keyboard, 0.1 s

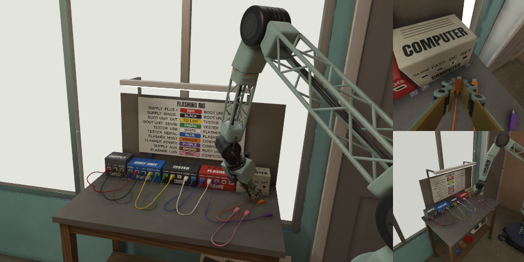R 288 665 1240, 44 82 38, 65 0 -76, 16. Camera 694, 1 28 96, 100 -4 0

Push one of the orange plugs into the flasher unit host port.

> r7 x16
